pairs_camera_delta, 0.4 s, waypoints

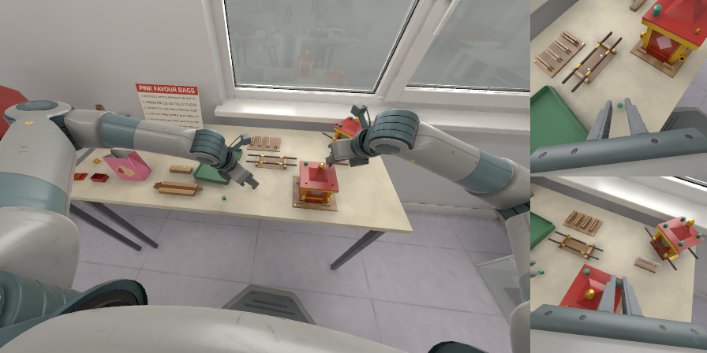R 228 -56 601, -8 12 99, 99 -11 9, 13. L -49 16 659, 35 34 87, 64 59 -49, 30. Base. Camera 566, 0 -64 -77

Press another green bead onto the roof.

R: position x=+0 y=+10 z=+11 rotation rx=+0.1 ry=+0.0 rz=+0.0 grip=-13 | L: position x=+0 y=+0 z=+0 | base forward=+0 left=+0 turn_left=+0.0
